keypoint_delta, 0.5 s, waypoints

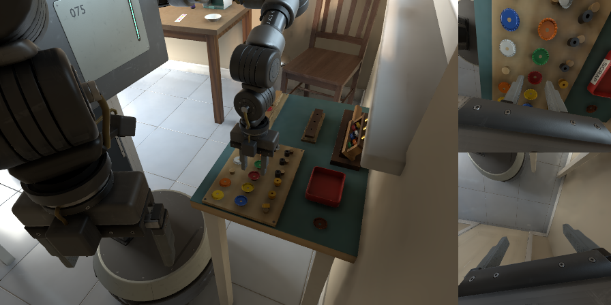R -149 316 178, 0 100 0, 100 0 -1, 110. L 38 543 548, 0 100 0, 91 0 -41, 43. Camera 588, -3 66 75, 100 5 0

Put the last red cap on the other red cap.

R500500500 L500522501501499499501500499
